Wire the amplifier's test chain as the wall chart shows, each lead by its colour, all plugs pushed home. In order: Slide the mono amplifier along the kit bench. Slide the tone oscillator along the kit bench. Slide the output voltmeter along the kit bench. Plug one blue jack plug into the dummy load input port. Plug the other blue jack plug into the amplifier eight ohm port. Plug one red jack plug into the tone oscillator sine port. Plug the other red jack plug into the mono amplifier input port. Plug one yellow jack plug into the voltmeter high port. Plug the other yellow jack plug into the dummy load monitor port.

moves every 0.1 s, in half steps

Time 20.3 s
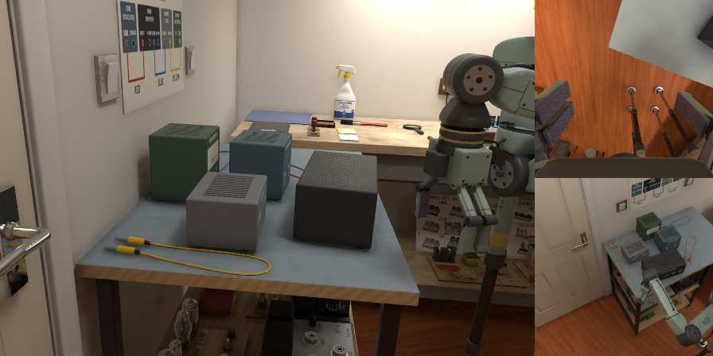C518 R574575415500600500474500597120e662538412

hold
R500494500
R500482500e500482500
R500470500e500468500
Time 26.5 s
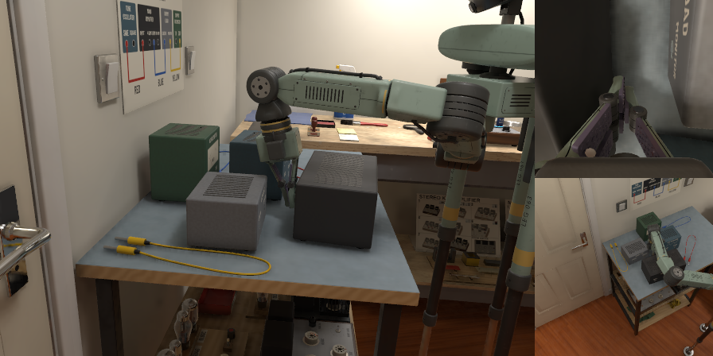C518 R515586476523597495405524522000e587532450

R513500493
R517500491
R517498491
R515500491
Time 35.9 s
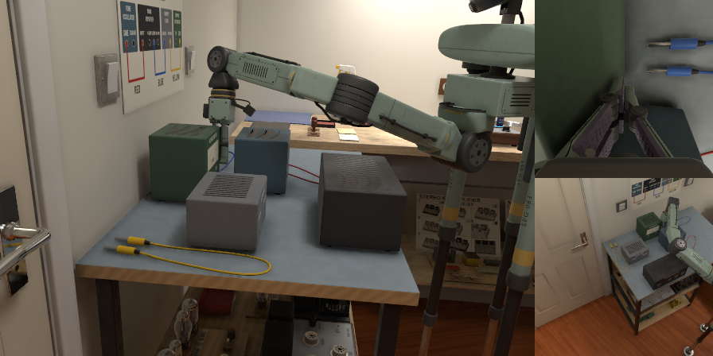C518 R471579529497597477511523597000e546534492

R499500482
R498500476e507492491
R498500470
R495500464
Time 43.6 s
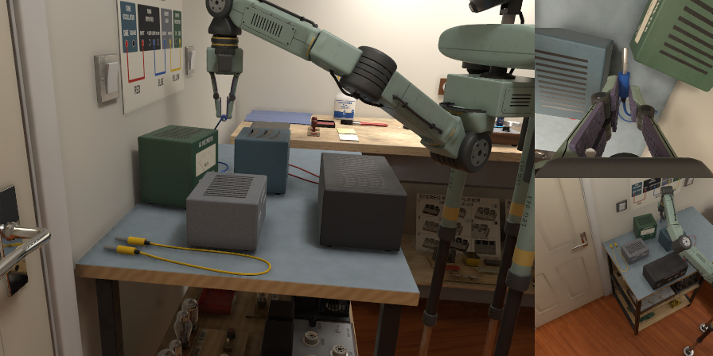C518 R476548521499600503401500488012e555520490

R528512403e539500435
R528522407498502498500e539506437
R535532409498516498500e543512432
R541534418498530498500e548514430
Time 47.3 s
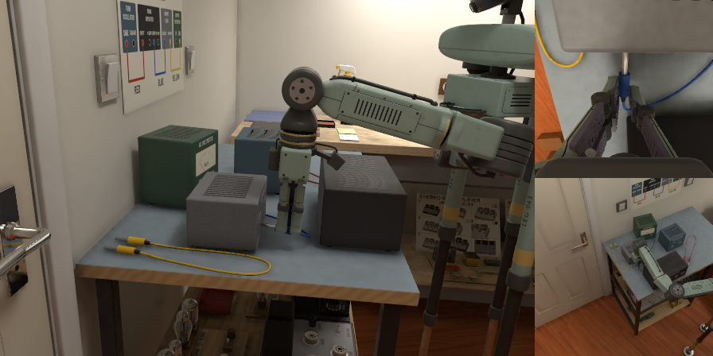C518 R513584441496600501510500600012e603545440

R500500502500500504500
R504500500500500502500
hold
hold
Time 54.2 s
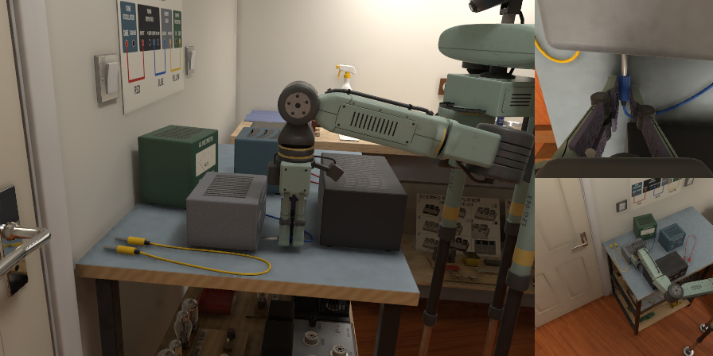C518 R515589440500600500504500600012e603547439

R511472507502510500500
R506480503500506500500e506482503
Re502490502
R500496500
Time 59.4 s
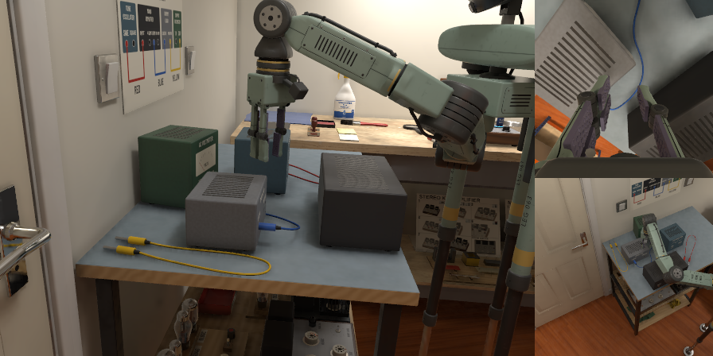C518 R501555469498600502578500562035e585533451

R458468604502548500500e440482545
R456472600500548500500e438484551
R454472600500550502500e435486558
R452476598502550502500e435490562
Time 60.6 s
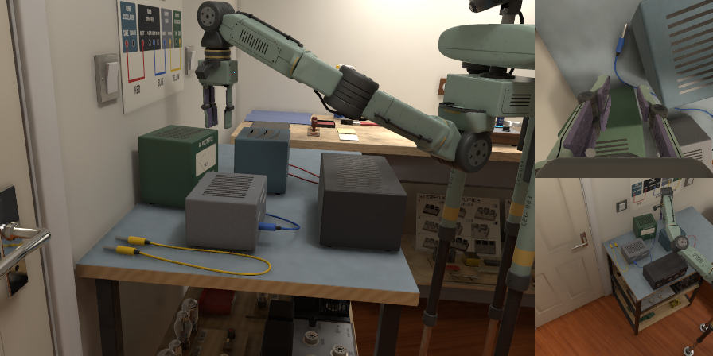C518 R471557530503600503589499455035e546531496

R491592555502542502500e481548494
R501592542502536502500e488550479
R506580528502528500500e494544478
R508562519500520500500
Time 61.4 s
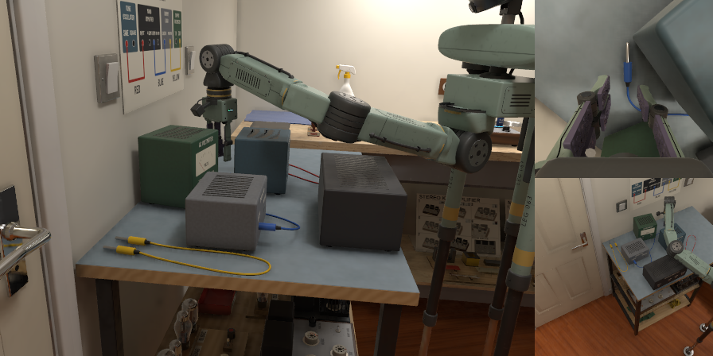C518 R472579540504600503572500430035e543544493

hold
hold
Re506480500
Re512460501
Re514452503
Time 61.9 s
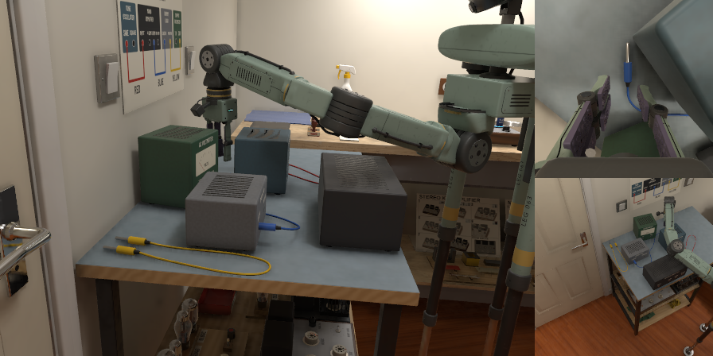C518 R472579540504600503572500431035e544540492

Re514456505
Re515458507
hold
hold
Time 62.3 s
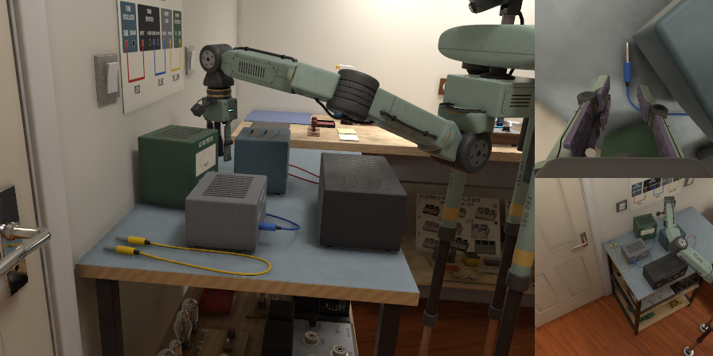C518 R472579540504600503572499431035e547532494

hold
R500518500500498500500
R500534502
R500544502500498500500e501512488
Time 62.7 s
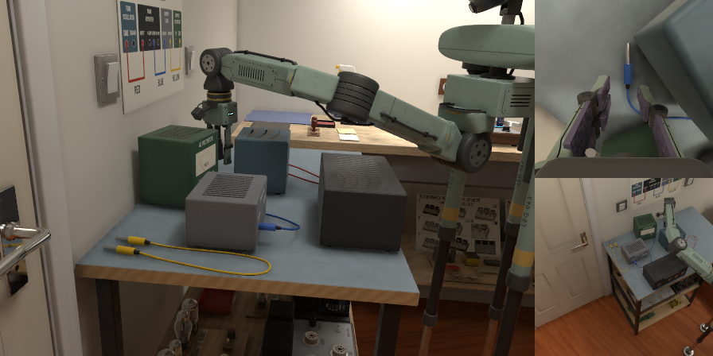C518 R472582540504600503572500431035e547534493

R502546502e501510488
R502542500
R500534500
R500522500
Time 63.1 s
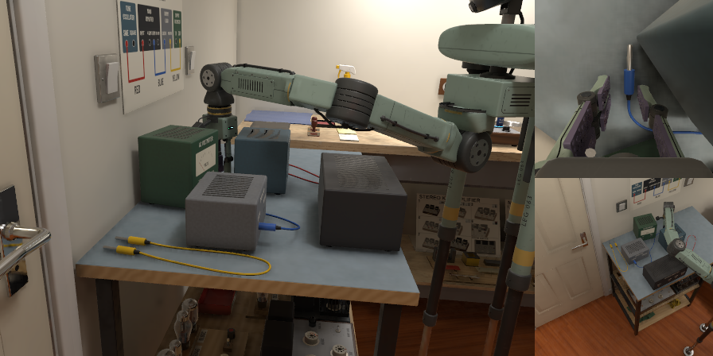C518 R472591540504600503573500432035e546536491

R500514500
R500506500
hold
hold
R500500500500498500465
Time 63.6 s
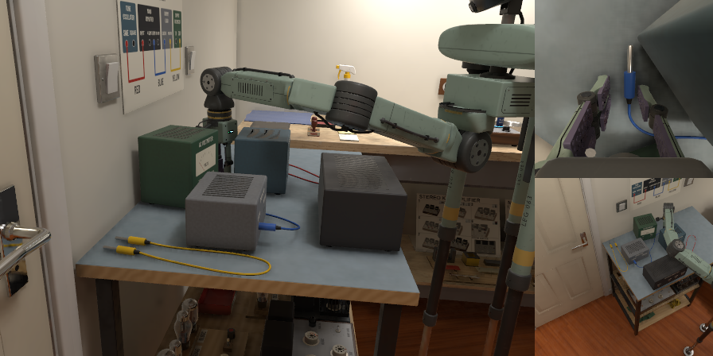C518 R472593540504600503573500432035e546537490

hold
hold
hold
hold
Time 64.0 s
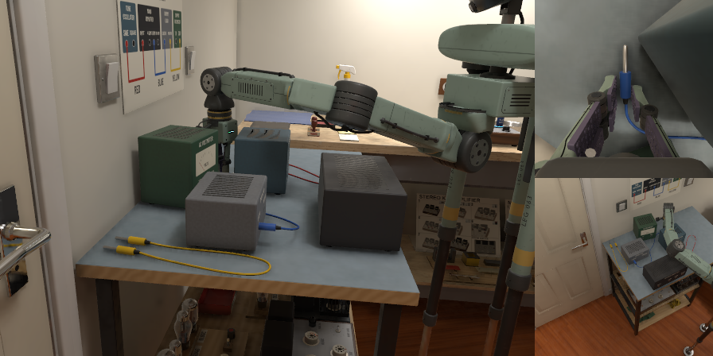C518 R472593540504600503574500432014e546537490

hold
hold
hold
hold
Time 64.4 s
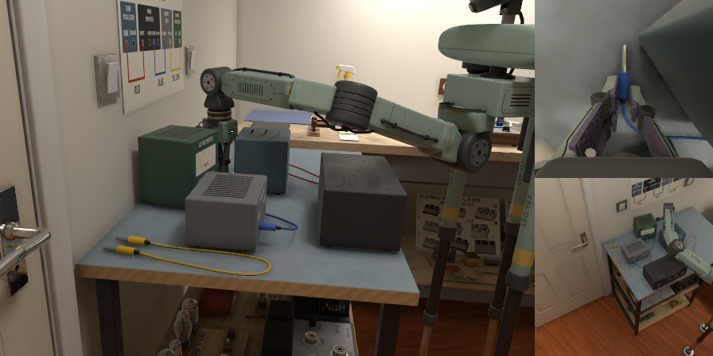C518 R472593540504600503574500432012e546537490

hold
R498484500
R498466500
R496452500
R496444500500496500500e503474518
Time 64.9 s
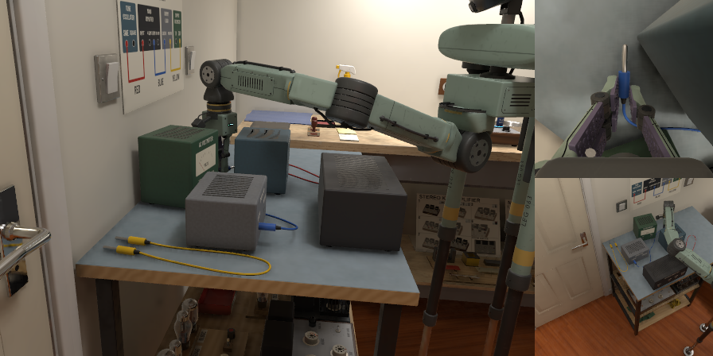C518 R471587540504600504574500432012e546535492

R494426499500488500500e504464526
R492410499500478500500e505462532
R496404494500470500500e507462532
R501406484500464500500e510462525
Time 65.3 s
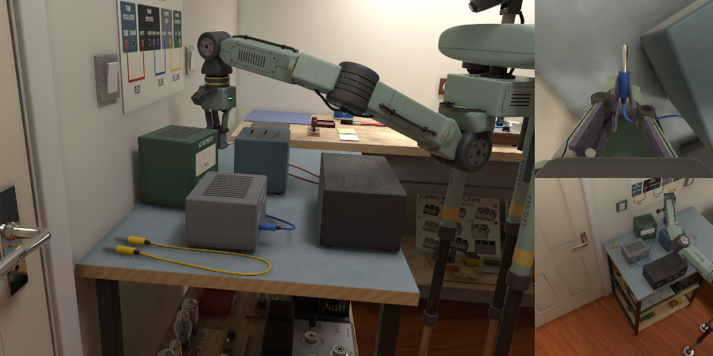C518 R470569539503600504583500444012e547527497

R509410467500458500500e519462508
R520420450500454500500
R531442433500454500500e530478455
R540462422500456498500e537488435
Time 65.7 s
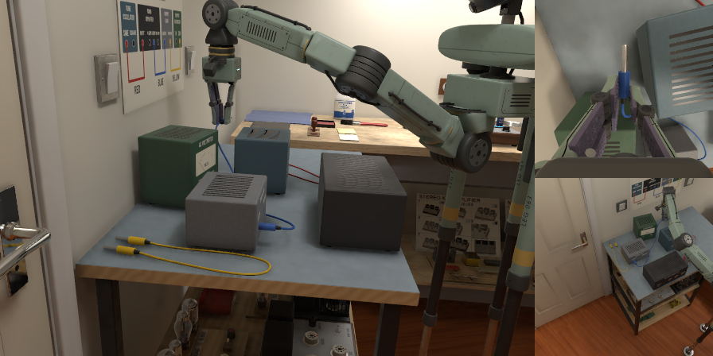C518 R474552530501600505596501473012e553520494

R545480414500462498500e542500420
R549490412500468498500
R551500413500474498500
R553506415500478498500
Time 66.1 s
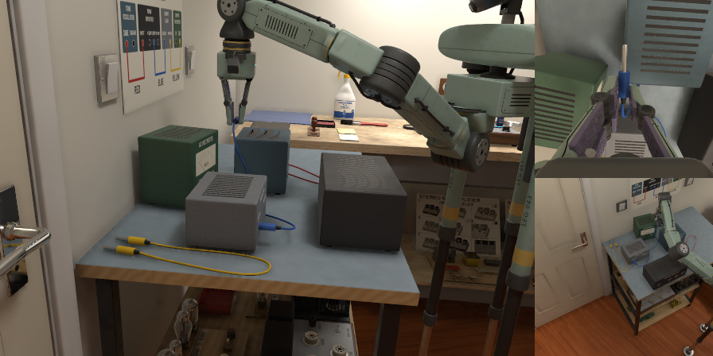C518 R484549511499600505600501499012e563520477

R553512417500482498500
R553514417500484498500e556520431
R555514415500486500500e559520435
R553516417500486500500e563514443
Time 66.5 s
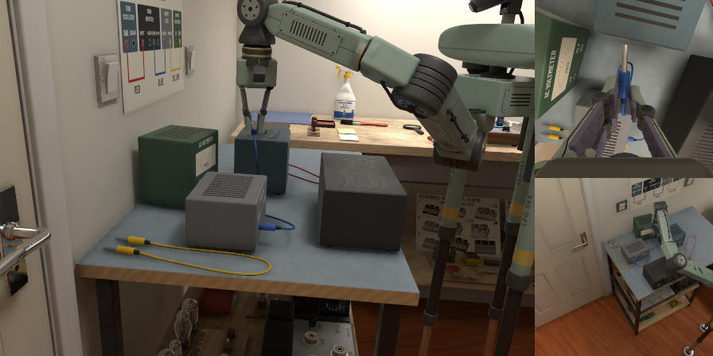C518 R495552493499600505599501511012e576523462

R553516415500486498500e568512450
R551514415500486498500e563510459
R551512413500486498500e563510463
R549510414500488498500e559510467
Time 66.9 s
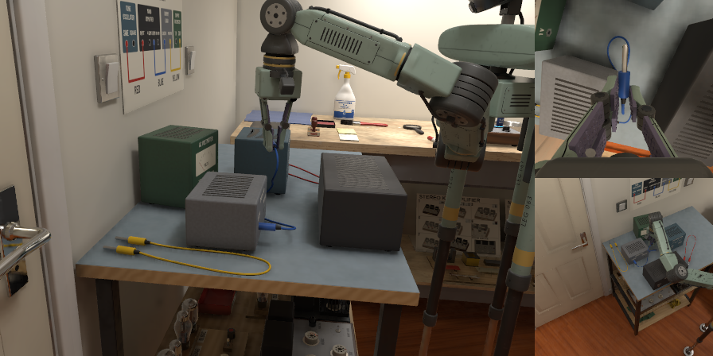C518 R507555475498600505598501522012e590525452

R545510412500488498500e556508473
R543510408500488500500e552512476
R541508408500488500500e547510480
R538506406500490500500e541510483
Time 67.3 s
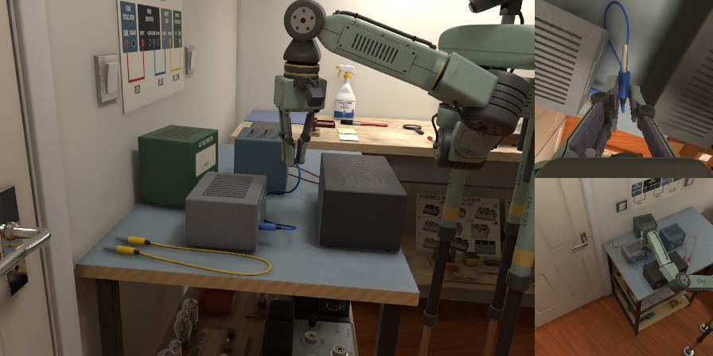C518 R515557458498600505596501529012e602527447

R534506407500488500500e533512485
R532506405498488498500e532500493
R529504413498488498500e524494498
R524500426498490500500e516496499
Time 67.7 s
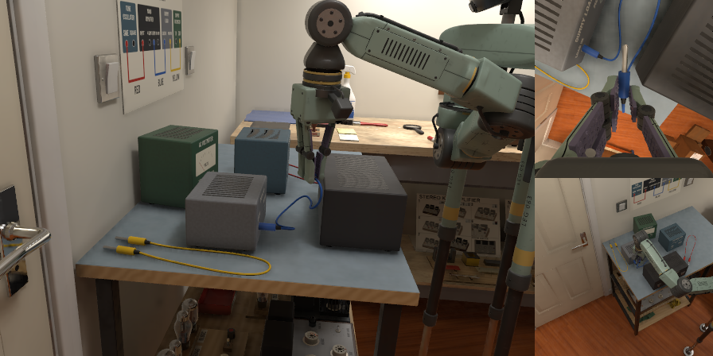C518 R523558436498600505592500538012e608528445

R519502442498492500500e510502497
R511502463e504502500
R504500482500498500500
hold
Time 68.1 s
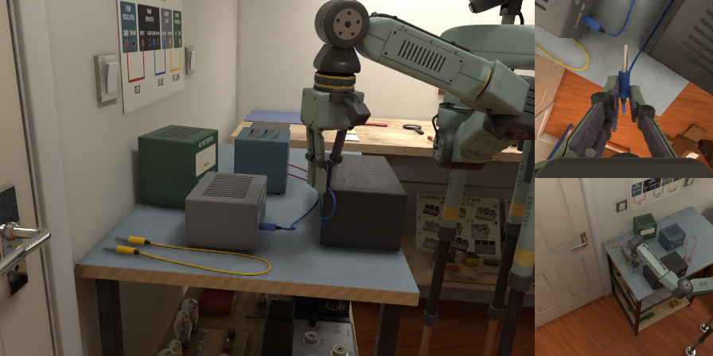C518 R526558427498600505591500542012e609529444

hold
hold
B497500500
B488502500
B475503500
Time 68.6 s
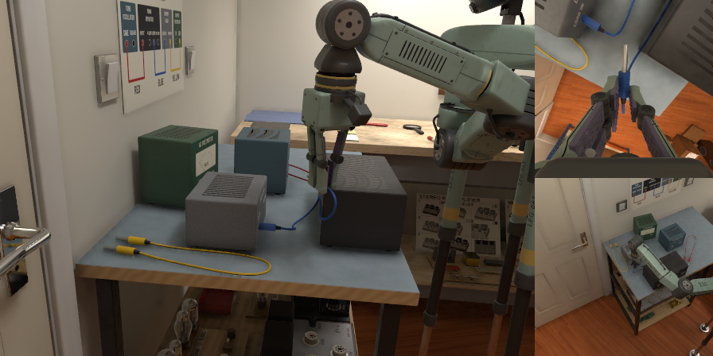C518 R527559428498600505591500542012e611529445

B463505500
B452506500
B444507500
B438508500
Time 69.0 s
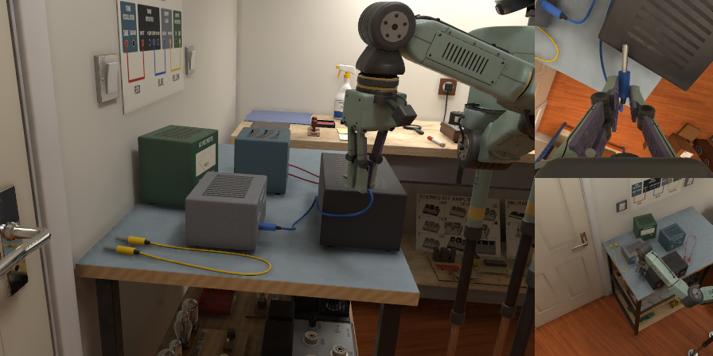C518 R546558430498600505591500542012e630529447

B436509500
B437508500
B441507500
B447507500
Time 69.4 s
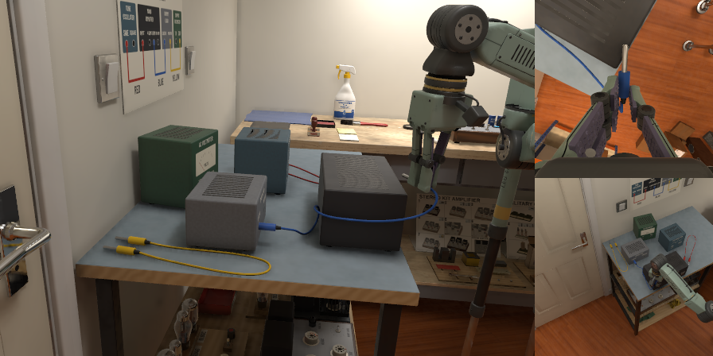C518 R570558433498600505591500542012e657529451

B456506500
B466504500
B479503500
hold
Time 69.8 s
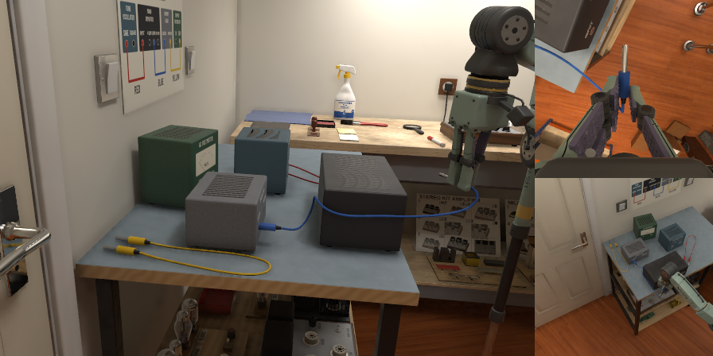C518 R589558436497600505591501542012e672529453

hold
hold
hold
hold
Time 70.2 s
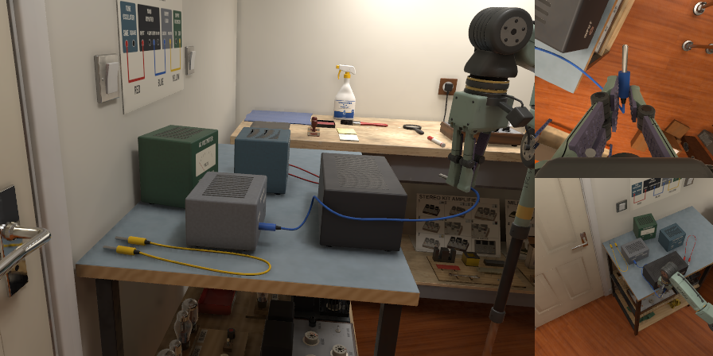C518 R588558436498600505591500542012e672529453

hold
hold
hold
R501510514500490500500
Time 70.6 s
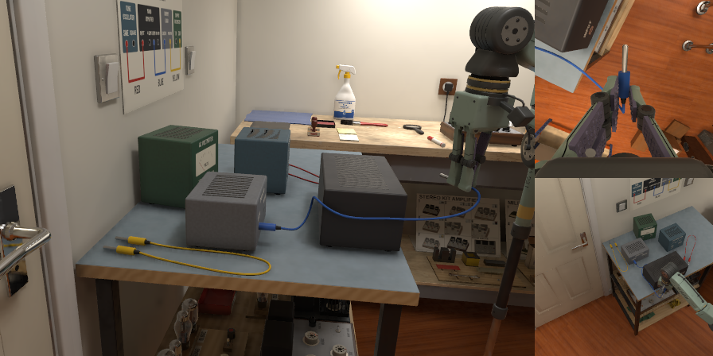C518 R589558436498600505590500543012e672529453

R502522530500476500500
R502532552500464500500
R504538570500454500500e532496497
R505542580500448500500e530490501
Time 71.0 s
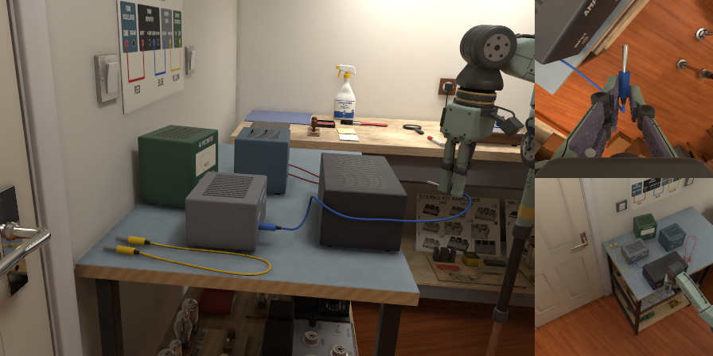C518 R589566448496600503575501567012e678529452

R505544584502444500500e522504496
R505544582502442500500e513518491
R507544582502442500500e507514493
R509542582502444500500e501522490
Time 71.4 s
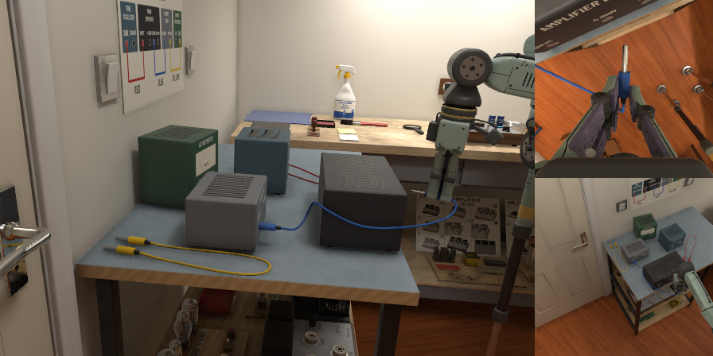C518 R591575466495600501541501591012e681530451

R509542580502446500500e495518492
R498540570502454500500e486514495
R489534555502462500500e471522494
R481524534502476500500e467524495
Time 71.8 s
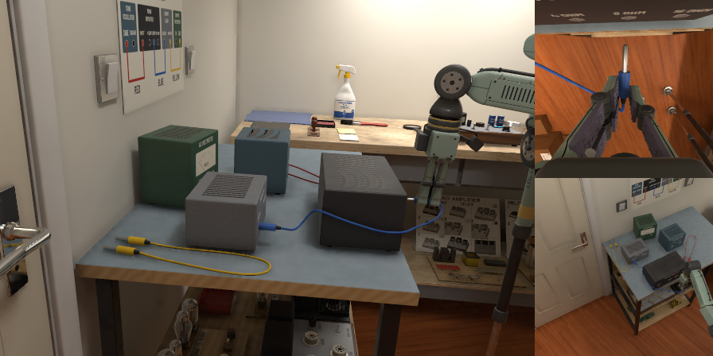C518 R590583479495600500510500599012e678534449

R479518516502488500500
R486508503500496500500
hold
hold
hold
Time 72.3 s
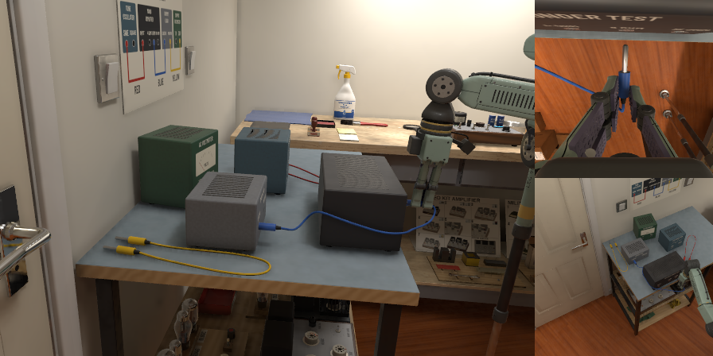C518 R587585480495600500507500600012e675536449

R498500500
R494498502500498500500
R490498503
R490500503
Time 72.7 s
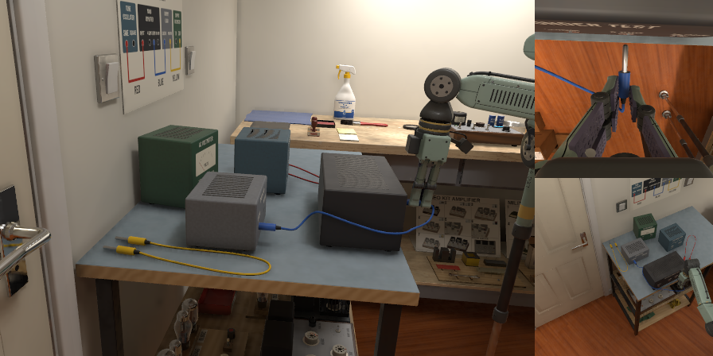C518 R586584481495600500506500600012e674536450

R490500501
R490500501
R490500501
R490500501
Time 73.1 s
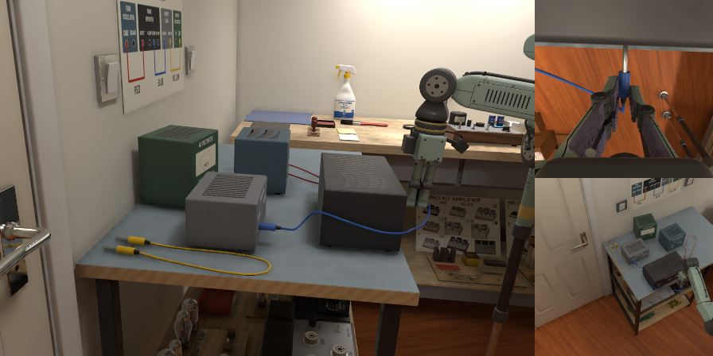C518 R584584481495600500506500600012e671536450

R490500501
R490500501
R488500501
R488500501
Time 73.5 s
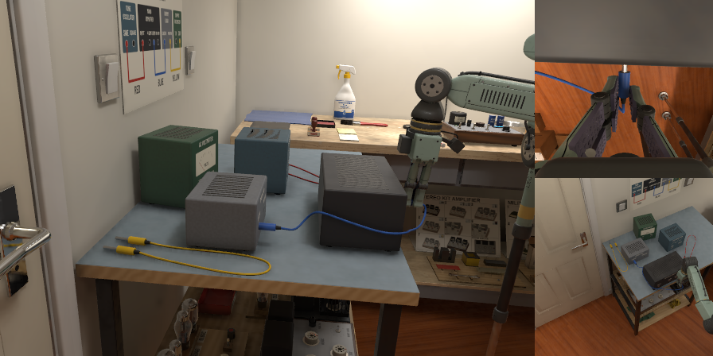C518 R582584481495600500506500600012e669536450

R492500501
hold
hold
R496500500500500504500
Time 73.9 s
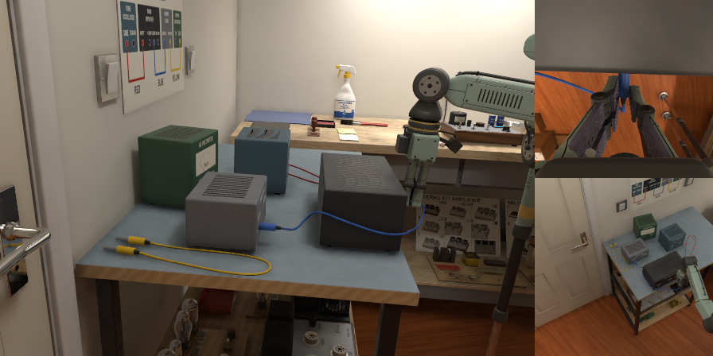C518 R581584481495600500506500600012e668536450

R492502501
R474502504500500504500
R460500505e469496509
R466500505
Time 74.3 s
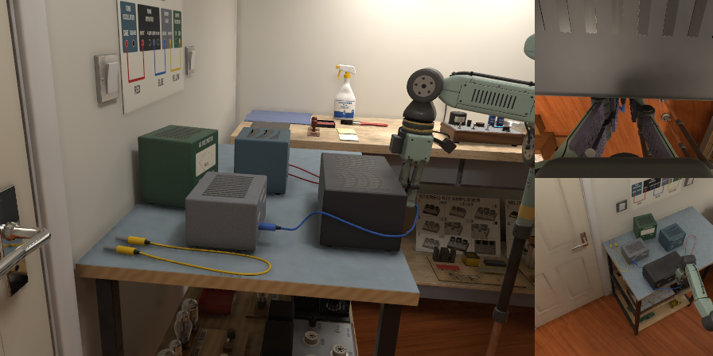C518 R577585481495600500506500600012e665536451

R476500502
R488500501
hold
hold
R494500500
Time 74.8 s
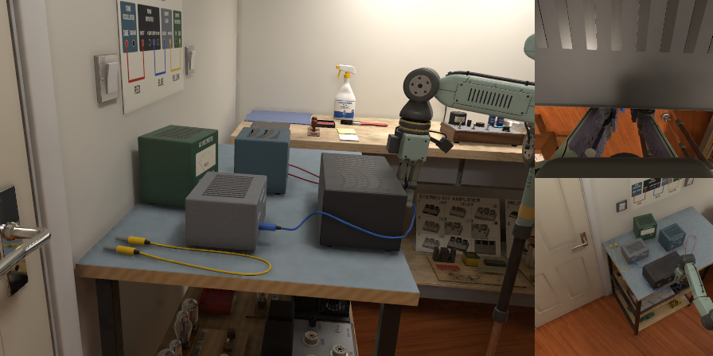C518 R576585482495600500506500600012e664536452

R500500500500500506512
R500500500500500504500
hold
hold
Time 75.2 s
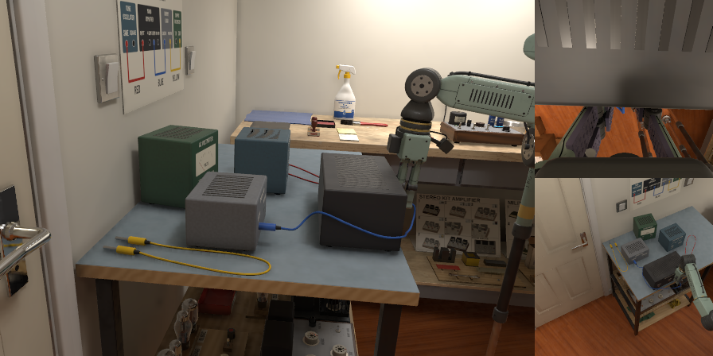C518 R576585482493600500506500600024e665536451

hold
hold
R508484499500496500500
R514468497500490500500
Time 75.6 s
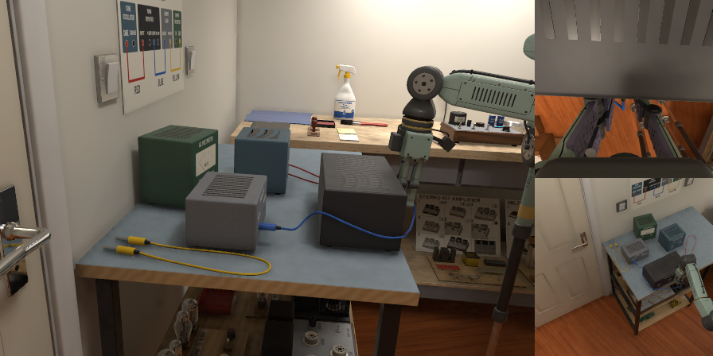C518 R577583481493600500504500600024e666536451

R514464501500480500503
R511470511500470500500
R512480545500460500500e491490507
R512488577500452498500e479486512
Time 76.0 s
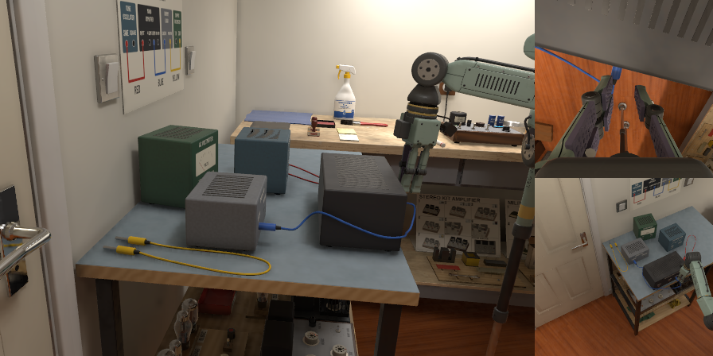C518 R580577488493600499480500598028e667532452

R508492600500442498500e461486517
R501492604500434498500e446490523
R488496595502428500500e430504524
R473500581502426500500e430494532
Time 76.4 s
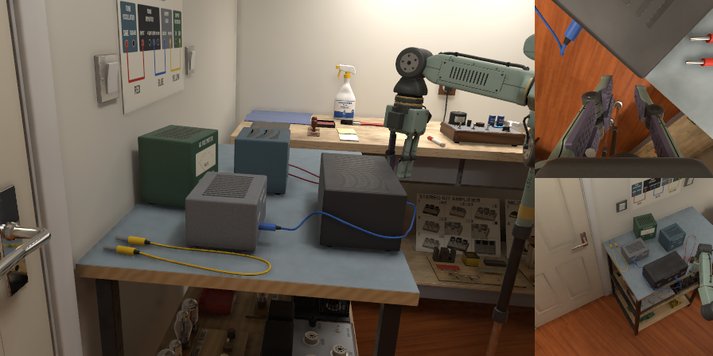C518 R579576508495600496436500577028e656530457

R459500566502424500500e431494536
R452500554500424500500e429500540
R445502543500426500500e435496542
R439504535500426500500e442490545
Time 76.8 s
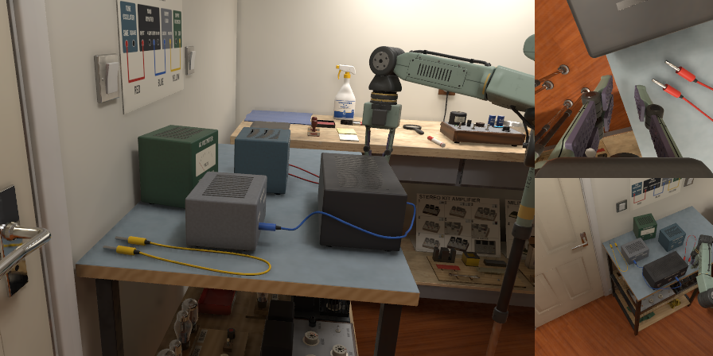C518 R570576518498600494408501539028e641529466

R434502532500426502500e437508543
R430504528500426502500e438514545
R428506524500426502500
R426504524500426502500
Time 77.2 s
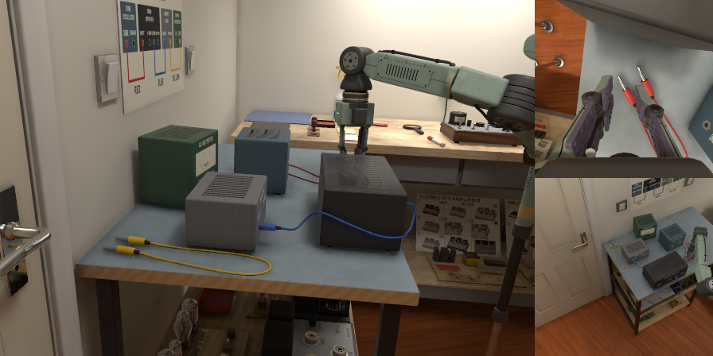C518 R554577525502600494402501478028e628530476

R434504522500434502500
R445508519500442502500
R463510511500458502500e478500530
R478510506500472502500
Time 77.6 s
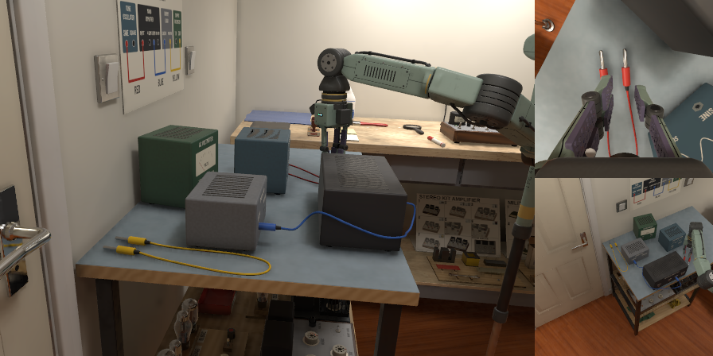C518 R544578529504600495417501444028e619531486

R490506501
R496504500500496502500
hold
hold
R502514500
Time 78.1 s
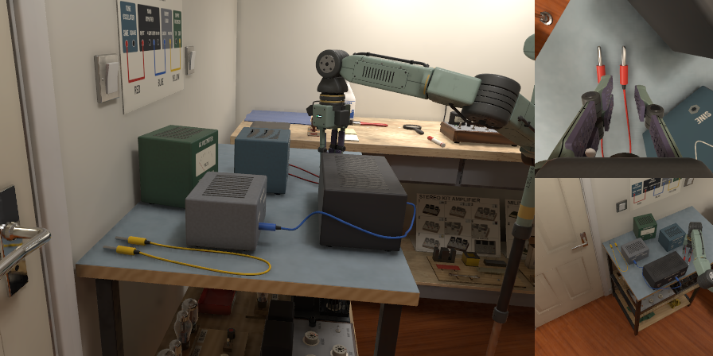C518 R543579529503600496419500441028e618531487

R500532500
R500544500
R500546500
R500542500
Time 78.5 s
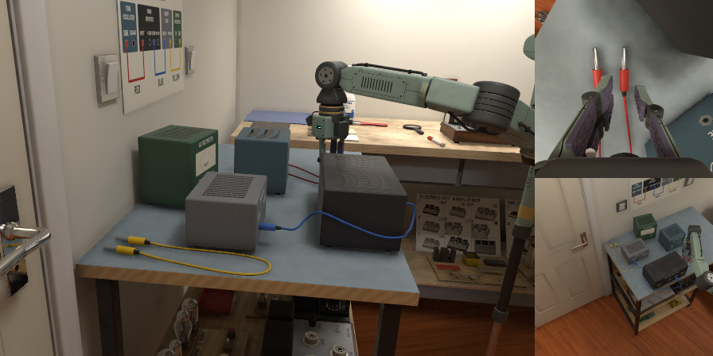C518 R543587529503600496419500441028e618535485

R500532498
R500522500e504502496
R500512500e504498498
R500504500
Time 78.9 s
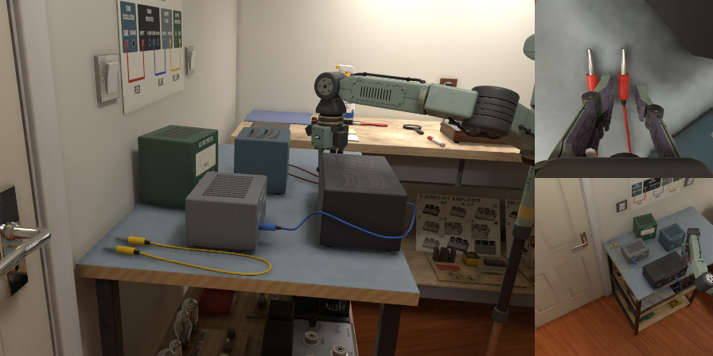C518 R543592529503600496419500441028e618536484

hold
hold
R502500500500498500472
hold
